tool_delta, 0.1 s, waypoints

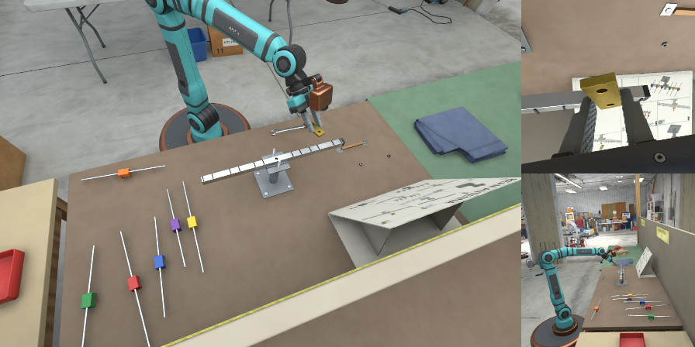R 202 617 570, 45 72 -53, 77 -1 64, 27. Camera 788, 2 85 52, 100 -3 0

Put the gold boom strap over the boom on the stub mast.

R470407475517499516490
